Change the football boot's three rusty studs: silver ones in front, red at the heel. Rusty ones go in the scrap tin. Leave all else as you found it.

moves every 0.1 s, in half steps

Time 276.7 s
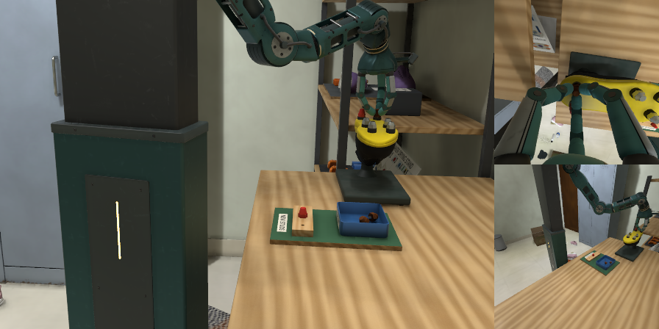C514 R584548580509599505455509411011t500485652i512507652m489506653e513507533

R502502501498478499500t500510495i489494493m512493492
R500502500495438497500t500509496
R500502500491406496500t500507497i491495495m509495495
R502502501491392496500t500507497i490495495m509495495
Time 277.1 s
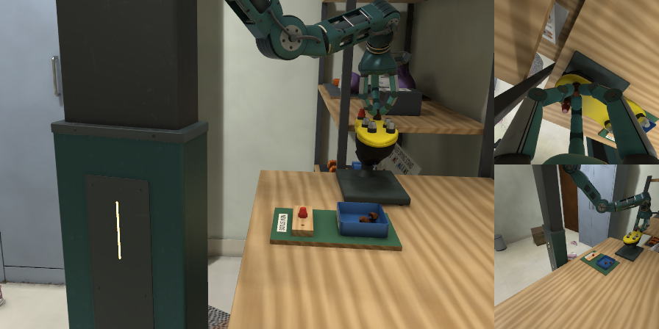C514 R584548580509599505500505400008t500487652i511506652m490506652e518504534

R502502501489390495500t500508496i489494494m511494494
R502502501489390495500t500509496i488493493m512493493
R502502501491392496500t500510495i487493492m513493492
R500502500491398496500
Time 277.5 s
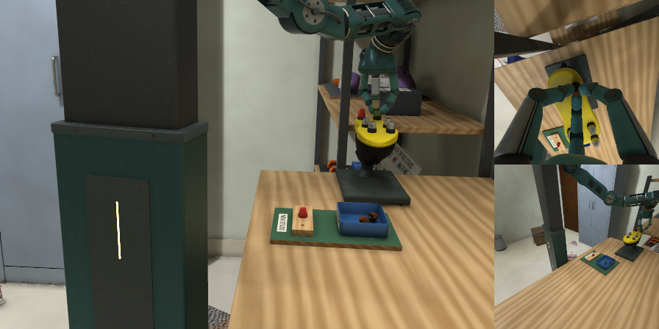C514 R584548580509599505569497428008t500487652i511506652m490506652e529490538

R500502500493410496500
R500502500495444497500t500508496i489494493m511494494
Rt500506497i490495494m510495495
Ri491495495m509496495
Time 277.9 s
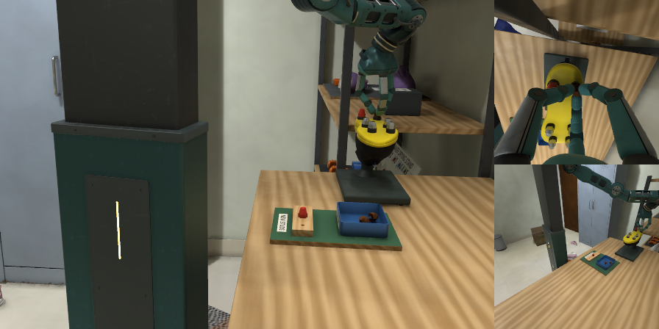C514 R584548580509599505589494455008t500487651i511506652m490506652e536479542

Rt500507497i489494494m510495495
Rt500505498i492496496m508496496
R500500500500502500500t500502499i497499499m502499499
Rt500499500i501500500m499500500
R500500500500504500500t500499500i501501500m499501500
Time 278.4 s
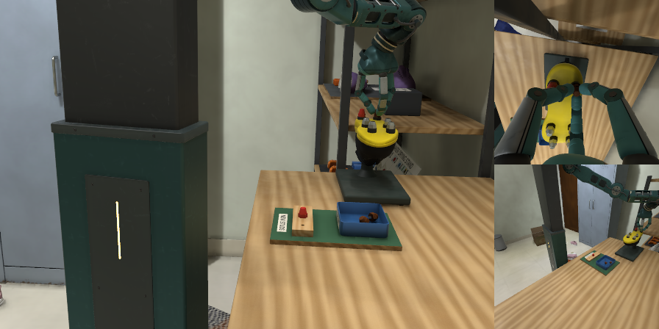C514 R584548580509599505589494454011t500486652i512507652m489507652e535479542

R500500500502514501500t500498500i502501500m498501500
R500500500504548502500t500498500
R500502500507584504500
R498502499509604504500
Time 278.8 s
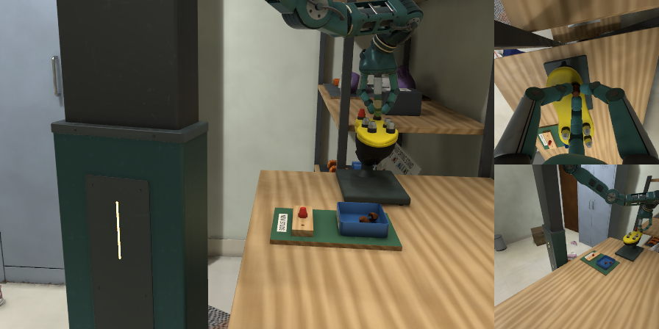C514 R585548580509599505563498423015t500484652i514508652m487507652e531488539

R498500499511610505500
R498500499511612505500
R500500500511612505500i501501500m498501500
R499500502511612505500
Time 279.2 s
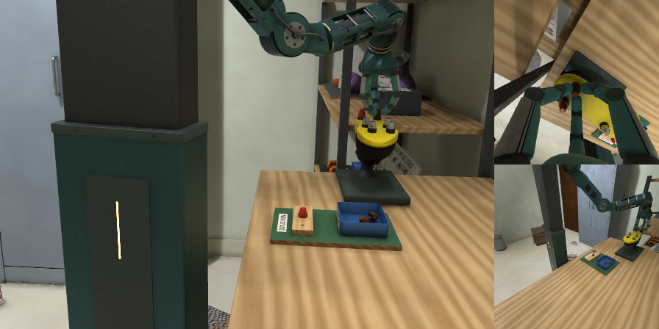C514 R585548580509600505489506401016t500484652i514508652m486508652e520502534

R499500502511610505500
R497500501511610505500t500499500
R497500501509604504500
R497502505505568503500m498501500
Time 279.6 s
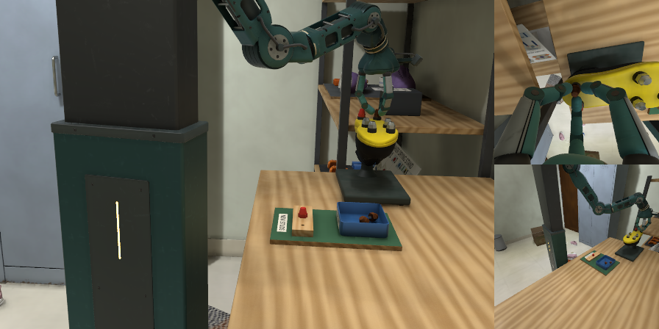C514 R584548580509599505425510434017t500483652i515508652m486508652e511509534

R500502504503528499500i501500500
R501500503500506500500
hold
Rt500499501
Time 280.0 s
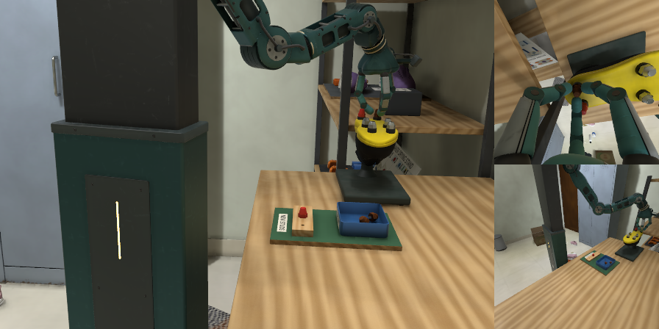C514 R584548580509599505422510439019t500483652i515509652m484509652e510509535

hold
hold
R500500500500498500500t500505500i496498500m504498500
R500502500500496500500
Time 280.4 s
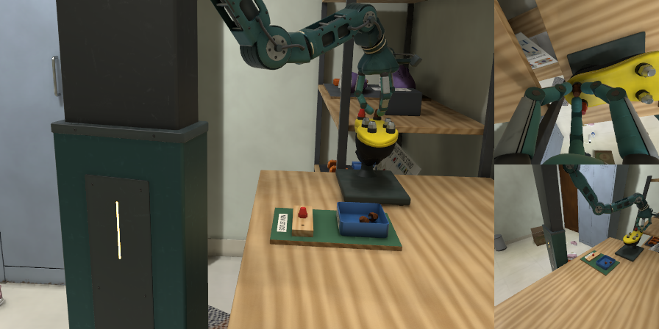C514 R584548580509599505422510438016t500484653i514508653m485508652e510509535

Rt500506500i496497500
R498502499500496500500t500505500i495497500m504498500
Rt500502499i498499499m502499499
R498502499498490499500t500505496i493496495m507496496
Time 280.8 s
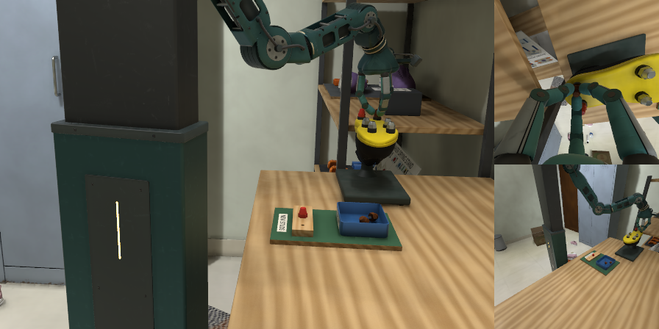C514 R584548580509599505424510436011t500487653i512507653m488507653e510509535

R498502499495454497500t500510494i488493492m512493493
R498502499491416496500t500510495m510494494
R499500497491394496500m510494494
R499502497489388495500t500510495i487492492m510494494
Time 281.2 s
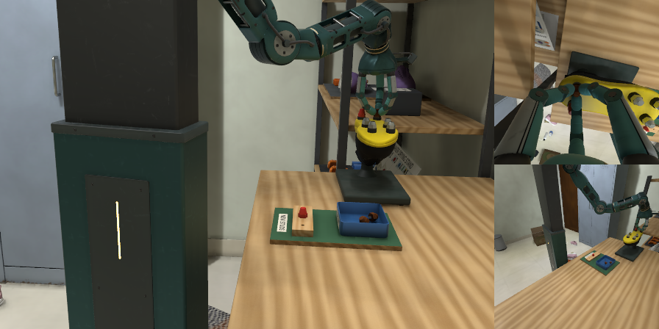C514 R584548580509599505471507405008t500488652i511506652m489506651e514506534

R501500498489386495500
R501500498491386496500
R501500498491388496500
R501500498491388496500
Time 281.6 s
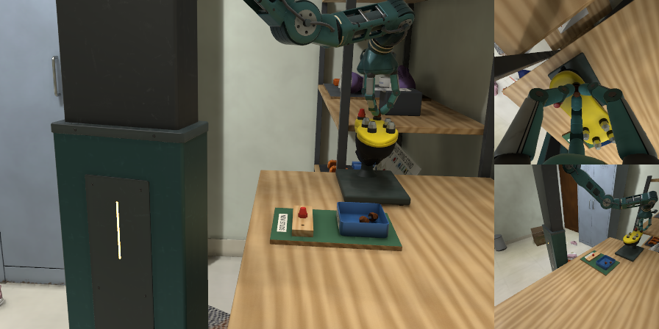C514 R584548580509599505548500412008t500488652i511506652m489506651e525496536

R501500498491394496500
R501500498491402496500
R501500498493430496500
R501500498496466498500
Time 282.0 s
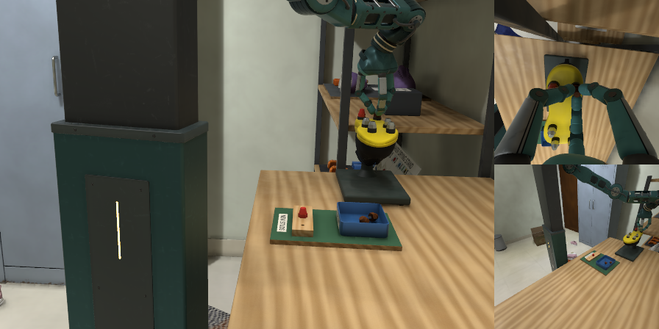C514 R584548580509599505589495454008t500488652i511506652m489506651e535480542

hold
hold
Rt500508496i488493493
R501500498500504500500t500504498i495497497m505497497
Rt500499500i501500500m499500500
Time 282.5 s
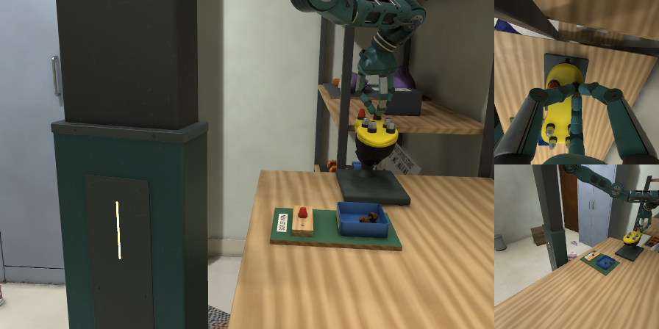C514 R584548580509599505589494454008t500488652i511506652m489506651e535479542

R501500498500512500500
R501500498504544502500t500498500i501501500m498501500
R501500498507582504500t500498500i502501500m498501500
R500500500509604504500
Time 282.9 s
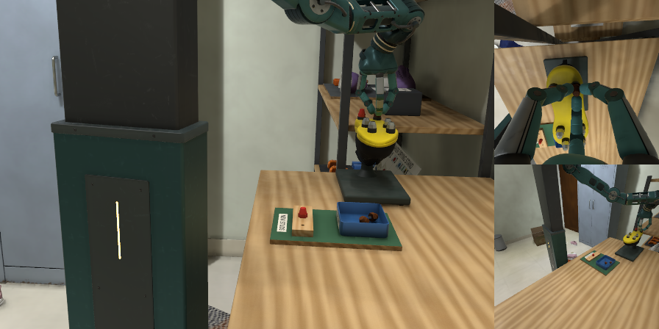C514 R585548580509599505572497431013t500485652i513507652m487507652e531488539

R500500500511610505500
R499500502511612505500t500500499
R498500499511612505500
R497500501511612505500
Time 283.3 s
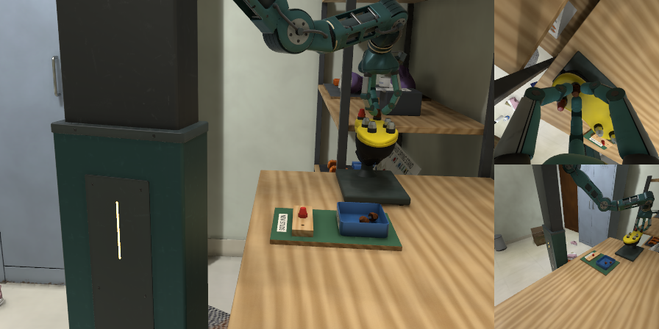C514 R585548580509600504501504400016t500484652i514508652m486508652e520502534

R497502501511610505500
R497500501511610505500i501500500
R499500502511608505500t500499501
R498500504508572502500m499501501
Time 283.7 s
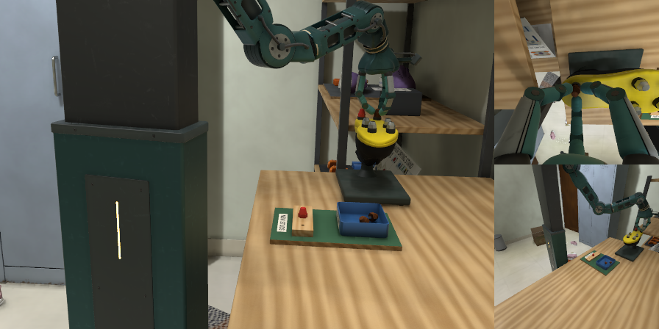C514 R584548579508600505431510428016t500484651i515508652m486508652e511508534

R500502504503530499500
hold
R500500500m499501500
Rt500502500i498499500m502499500
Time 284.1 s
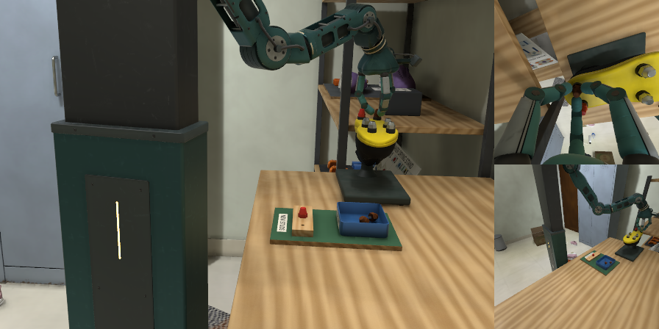C514 R585548580510599505422511438018t500483652i515509652m485508652e509509535

Rt500505500i496498500m504498500
R498500499499498502500
Rt500505500i496497500m502499500
R500502500500496500500t500499500i496497500m499500500
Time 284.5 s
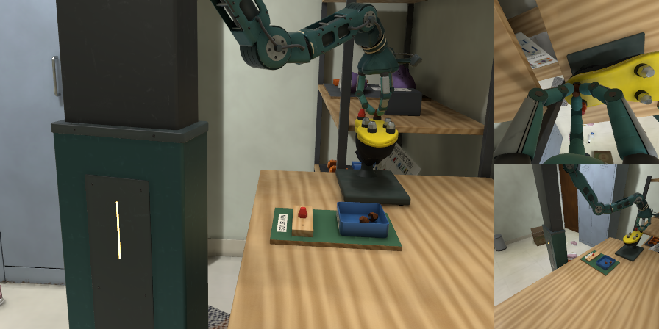C514 R584548580509599505423510438011t500486653i512507653m487507653e510509535

R500502500500496500500t500501499i499499499m502499499
R498502499500492500500t500505497i494497496m508496496
R500502500496458498500t500510495i490494493m513493493
R500502500491418496500t500509496i491495495m511494494
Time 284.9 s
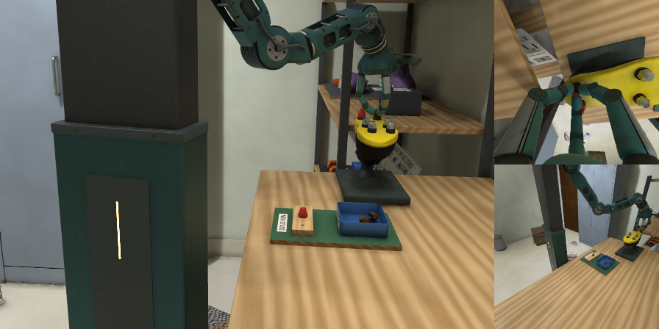C514 R584548580509599505431510428009t500487652i510506652m489507652e510509534

R500502500489396495500t500509496i491495495
R501502498491388496500t500510496i489494494m511493494
R501502498491388496500t500511495i488493493m512493493
R501502498491388496500i487492492m513492493
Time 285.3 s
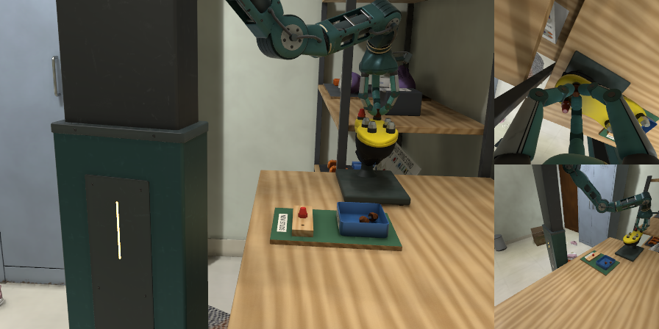C514 R584548580509600505499505400008t500487652i510506652m489506652e519502534

R501502498490388493500m513492493
R501502498489388495500
R501502498489392495500m512492493
R501502498491398496500
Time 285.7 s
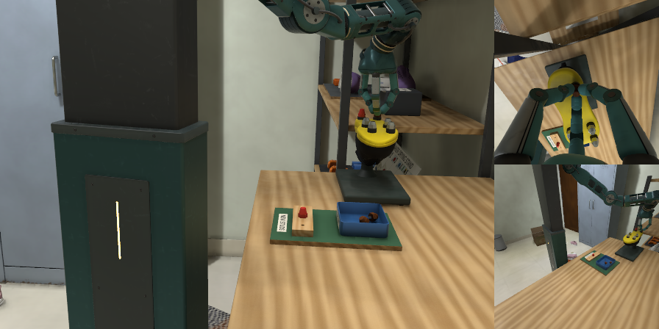C514 R584548580509599505570497429008t500487652i510506652m489506652e531488539

R499502497493428496500
R498502499496466498500
hold
hold
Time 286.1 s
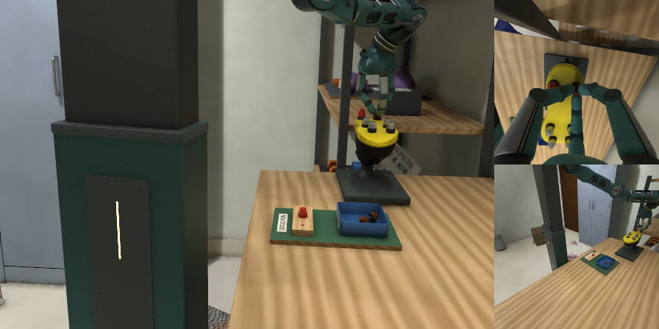C514 R584548580509599506589495455008t500487652i510506652m489506652e536478542

Ri488493493m511493494
R499502497500504500500t500504498i495497497m505497497
R499500497t500499500i501500500m499500500
R499500497500512500500
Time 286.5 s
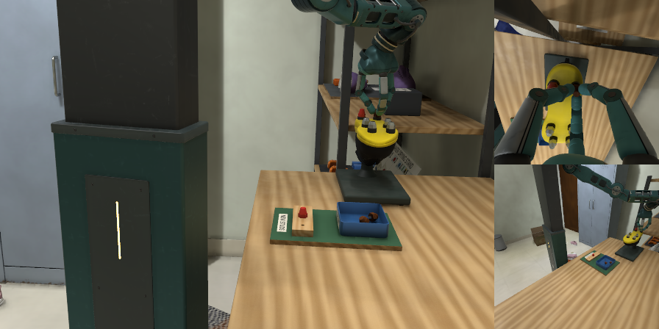C514 R584548580508599506589495454010t500487652i511507652m489506652e536479542

R501502498502546501500t500498500i501501500m499501500
R501502498505582503500t500498500i501501500m498501500
R500500500509604504500t500497500i502501500m497502500
R500500500511612505500
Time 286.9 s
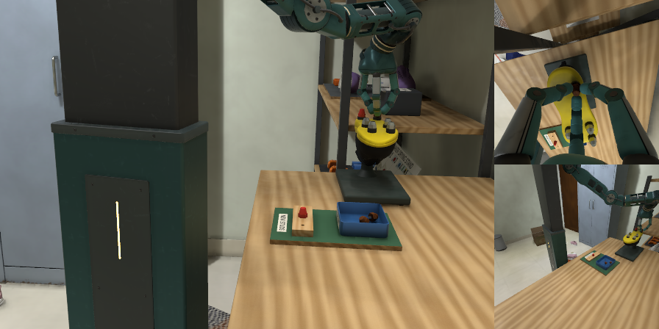C514 R584548580509600504558498418015t500484653i513508653m487508652e529491537

R500500500512614504500i501501499
R500500500512612504500i501501500
R499500502511612505500
R496500503511612505500
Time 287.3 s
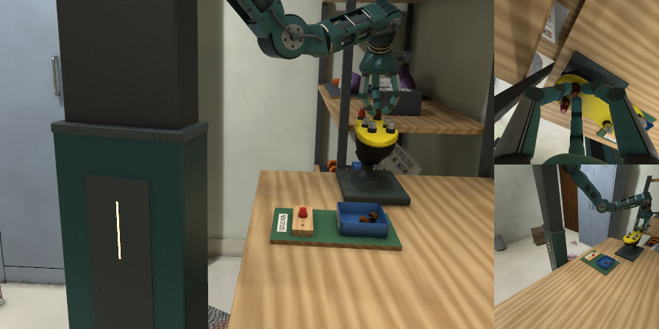C514 R585548579509600505482506402018t500482652i514508652m485509652e517504533

R496500503511612505500
R499500502509606504500m499500500
R500500504507572504500
hold
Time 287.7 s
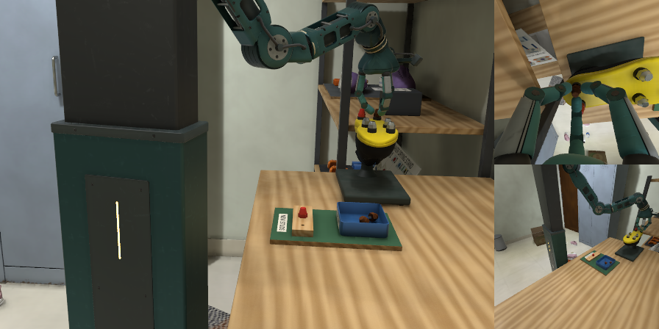C514 R584548580509599505424510436018t500482652i515508652m485509652e510509535

R500500500500506500500i501501500
hold
R498500499
hold
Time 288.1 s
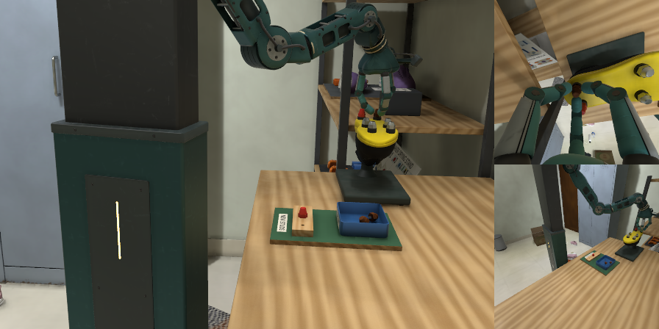C514 R585548580509599505422510438019t500482652i516509652m485509652e510509535

hold
hold
R499502502
hold
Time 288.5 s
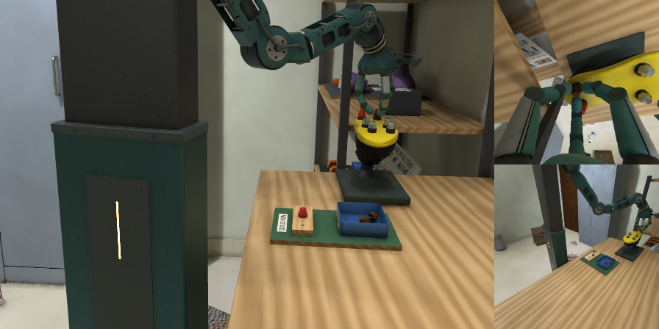C514 R584548580509599505422510438019t500482652i516509652m485509652e510509535

hold
hold
Rt500505500i496497500m504498500
R500500500500498500500
R500500500500496500500t500505500i496497500m504498500
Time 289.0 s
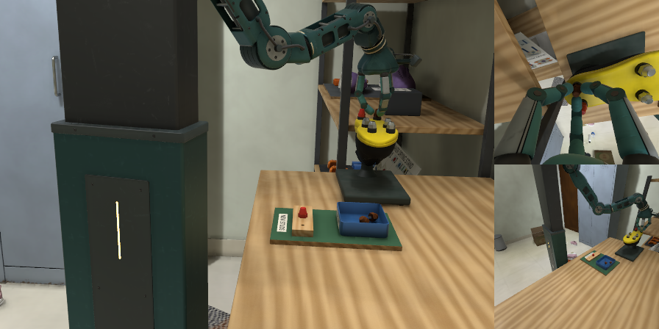C514 R584548580509599505422510438014t500485653i513508653m487508652e510509535

R501500498500496500500t500500499i495497500m504498500
R499500497500496500500t500502499i497498499m502499499
R498500499498490499500t500507497i493496496m507496496
R500502500495454497500t500511495i489493492m512493492
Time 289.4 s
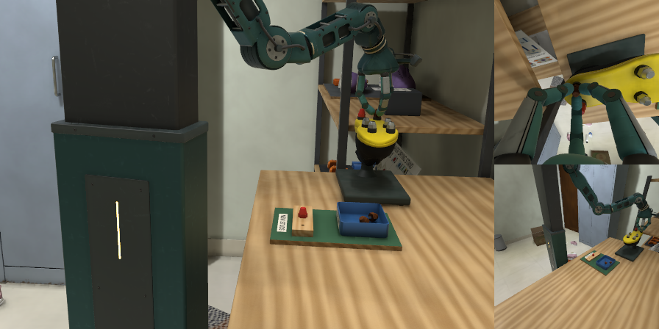C514 R584548580509599505425510435010t500486653i511506653m488507652e510509535

R500502500491416496500t500512494i487493492m513492492
R501502498491394496500t500512494m512493493
R501502498491388496500m510494494
R501502498491388496500
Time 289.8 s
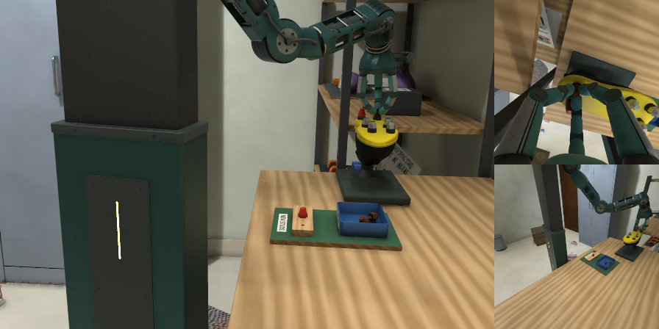C514 R584548580509600504481506402008t500487652i511506652m490506651e517504534

R501502498491388496500i488492492m510493494
R501502498491388496500
R501502498489388495500
R500502500489394495500
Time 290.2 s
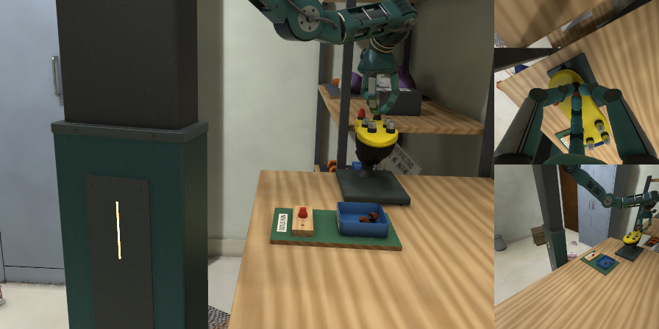C514 R584548580509599505557499418008t500487652i511506652m490506651e528492537

R500502500491402496500
R500502500495430497500
R498502499496466498500
hold
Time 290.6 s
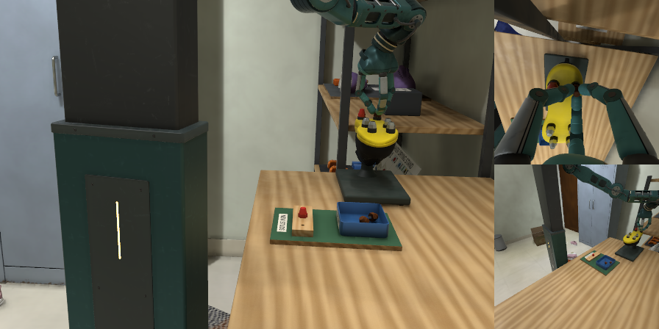C514 R584548580509599505589494455008t500488652i511506652m490506651e535479542

Ri488491492m510493495
Rt500509496i489492493m509494496
Rt500504498i495496497m504497498
R501502498500502500500t500499500i501500500m500500499
R501502498500504500500t500499500m499501500
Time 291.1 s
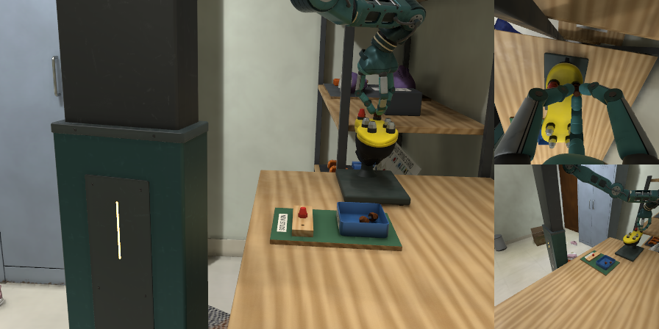C514 R584548580509599505589494455010t500486652i512507652m489506651e535479542

R500500500500506500500t500498500i501501500m498501500
R500500500504534502500t500498500i502501500m498501500
R500500500507572504500m498501500
R499502497509598504500
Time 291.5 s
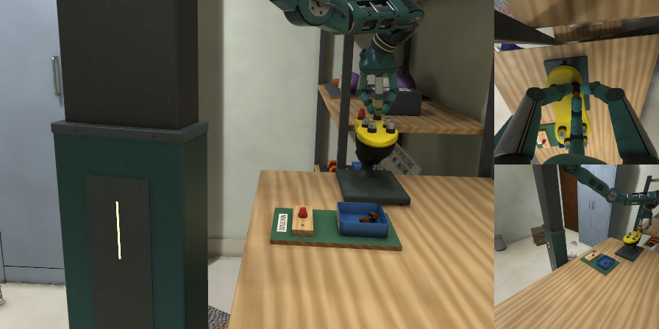C514 R584548580509599505569497428015t500484652i514508653m487507651e532486539

R498500499511606505500m500500499
R498500499511610505500m501500500
R500500500511610505500
R499500502511610505500
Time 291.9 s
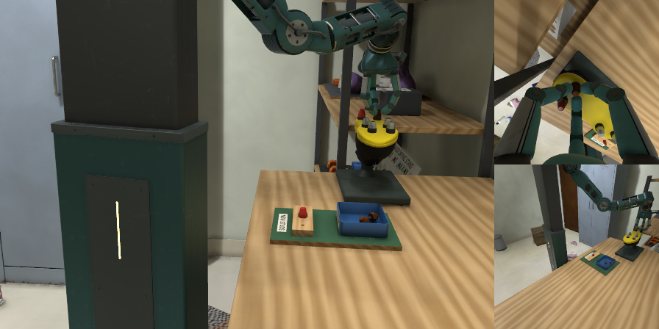C514 R584548580509599505500505400015t500484652i514508653m487507651e521501534

R499500502511610505500t500500499
R497500501507584504500
R499500502504540502500
R499500502i501500500
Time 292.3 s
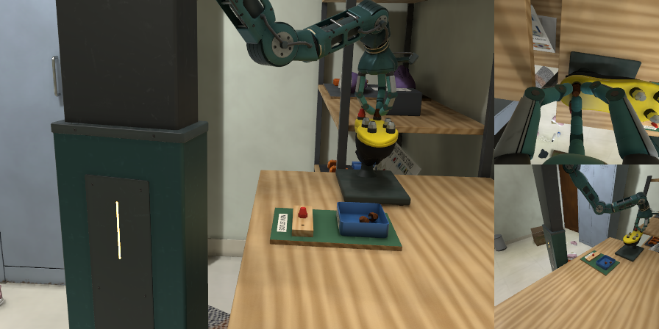C514 R584548580509599505454509412015t500484651i514508653m487507651e513507533

R500500500500500500500t500499501m499501501
R500500500m498501501
Rt500499501i499500500
Rt500504500i495497500m503498501
R500500500500498500500t500505500
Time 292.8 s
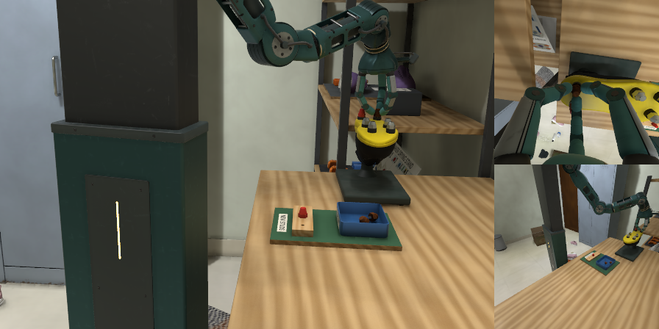C514 R584548580509599505454509412015t500483652i514508653m487508652e513507533

Rt500505500i495497500
R500502500498496499500t500501500i498499499m502499499
R500502500498496499500t500504497i493496496m507496496
R500502500500496500500t500508495i489493493m512493493
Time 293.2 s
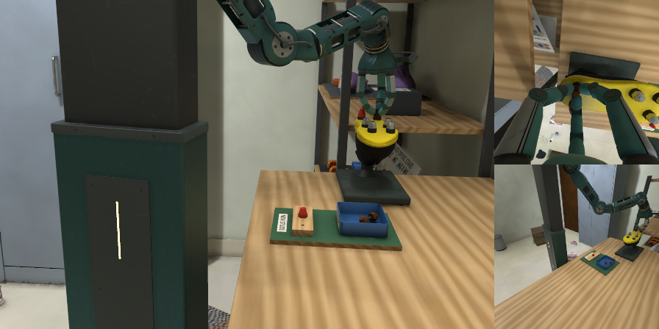C514 R584548580509599505456508411010t500486653i511506653m488507653e513507534

R500502500498470499500t500511494i486492491m514492491
R500502500493430496500
R500502500491402496500
R501500498491392496500m512493493
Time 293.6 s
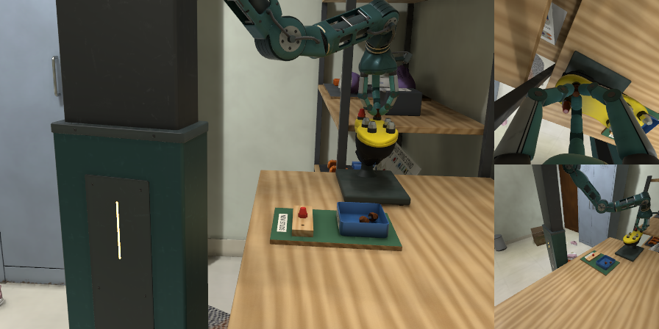C514 R584548580509599505495505400008t500487652i510506652m490506652e519503534

R501500498491390496500
R500500500489390495500
R500500500489392495500
R500500500491398496500
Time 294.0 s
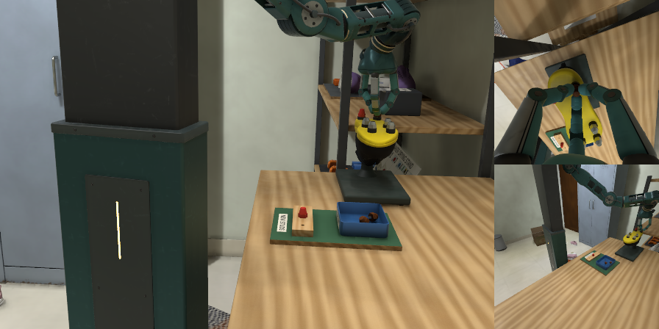C514 R584548580509599505566497425008t500487652i510506652m490506652e530489538

R500500500493418496500
R498500499496454498500
hold
hold
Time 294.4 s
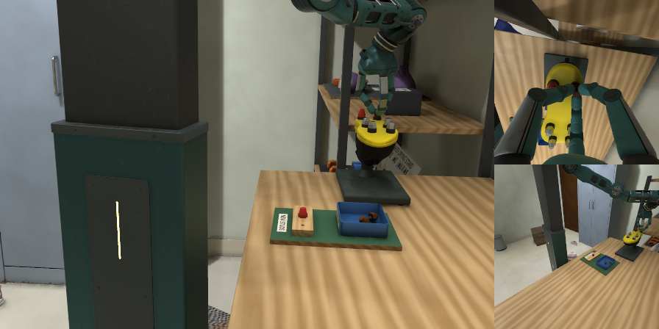C514 R584548580509599505589495455008t500487651i510506652m490506652e536479542

Rt500508497i489494494m510494495
R498500499500504500500t500503499i496497498m504498498
Rt500499500i501500500m499500500
R498500499500510500500t500499500
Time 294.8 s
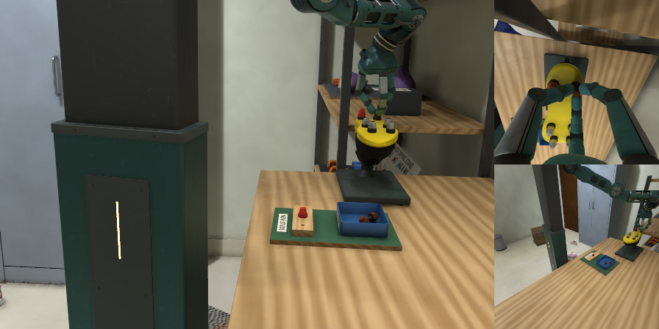C514 R584548580509599505588495453011t500486652i512507653m489507652e535479542

R500500500504544502500t500498500i501501500m499501500
R500502500507582504500t500498499i501501499m498501499
R500500500509604504500t500498499
R498500499511610505500m498501500
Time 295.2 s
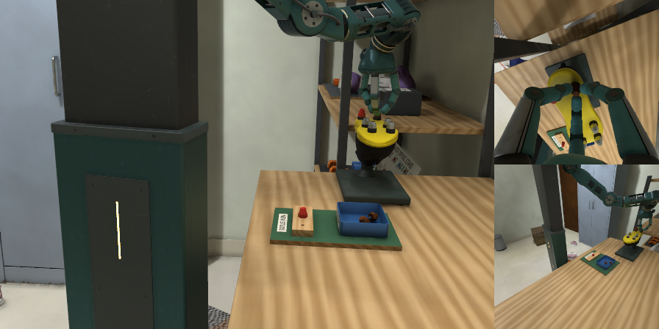C514 R585548580509600504549499413014t500483651i513508652m487507651e529492537

R500500500511612505500t500499500
R498500499511612505500t500500501i502501501m498501501
R499500502511612505500t500500501i502501500
R497500501511612505500t500500501
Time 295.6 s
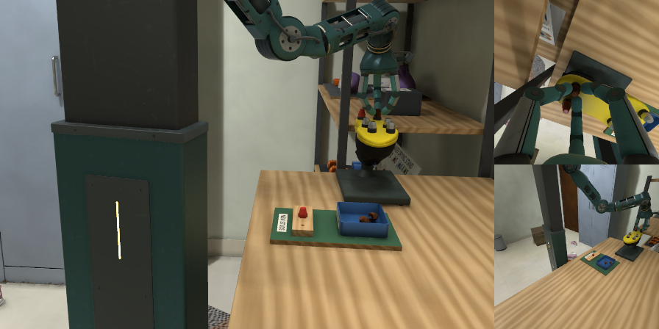C514 R585548580508600505473507404017t500483652i515508652m485508652e517504533

R497500501511612505500t500499500i501501500
R499500502510608503500t500499500
R498500504508572502500m499501500
R498502504502532501500
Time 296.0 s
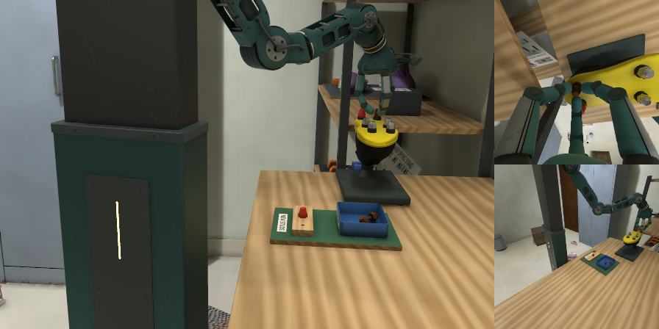C514 R584548580509599506422511438019t500482652i515509652m485509652e510509535

hold
hold
hold
R500498500
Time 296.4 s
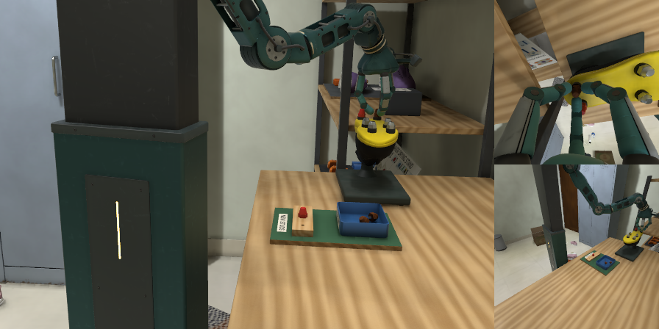C514 R584548580509599505422510438019t500482652i515509652m484509652e509509535

hold
R500498500
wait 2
R501500498500498500500t500504500i496498500m504498500
hold
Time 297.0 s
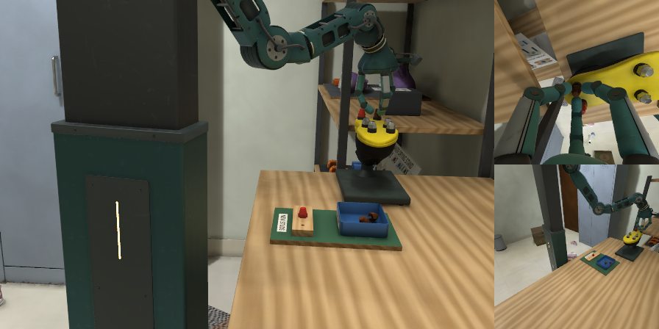C514 R584548580509599505422510438018t500483652i515509652m485509652e510509535

R500500500500496500500t500504500i496498500m504498500
Rt500504500i496497500m501500500
R500500500500496500500t500499500i496498500
R500502500500490500500t500499500i496497500
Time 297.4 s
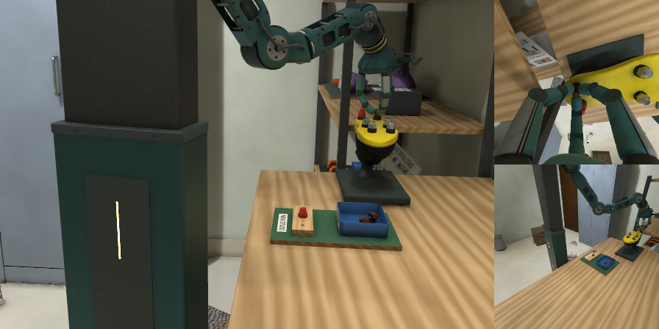C514 R585548580509599505424510436011t500486653i511506653m487508653e510509535

R500502500496454498500t500503499i497498498m505497498
R500502500493416496500t500508497i492496495m509495495
R500502500491394496500t500511495i488493492m513492493
R500502500489388495500t500512494i487492491m513492492
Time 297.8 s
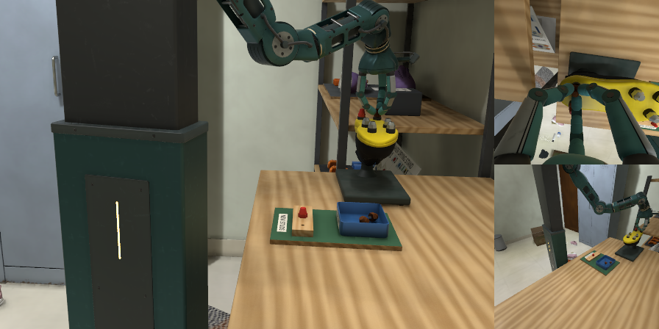C514 R585548580509600505462508408009t500486653i509505652m488507652e514506533

R500500500490388493500
R500500500492388494500m512493493
R500502500491388496500i488493492
R498502499489390495500
